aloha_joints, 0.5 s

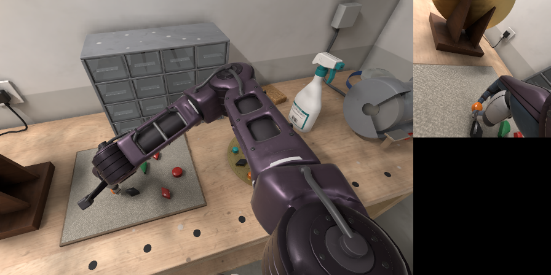R joints 89 39 -107 120 42 -70 88, 480 -65 929, -1 0 -100, 99 12 -1, 7, tips 12 24 104, 13 50 105, 6 37 55, -8 34 50, -18 33 45. Torso joints 684. Base. Head -43 46. Camera 111 -55 1407, 51 -47 -72, -68 -73 0
[1.549, 0.678, -1.876, 2.103, 0.726, -1.216, 1.537, 0.09, 0.012, 0.024, 0.104, 0.013, 0.050, 0.105, 0.006, 0.037, 0.055, -0.008, 0.034, 0.050, -0.018, 0.033, 0.045, 0.684, 0.000, 0.000, 0.000, -0.751, 0.805]

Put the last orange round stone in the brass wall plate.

[1.666, 1.167, -1.943, 2.254, 0.911, -0.964, 1.043, 0.00, 0.014, 0.038, 0.100, 0.015, 0.036, 0.100, 0.006, 0.038, 0.053, -0.008, 0.034, 0.049, -0.018, 0.034, 0.043, 0.688, 0.000, 0.000, 0.000, -0.749, 0.805]
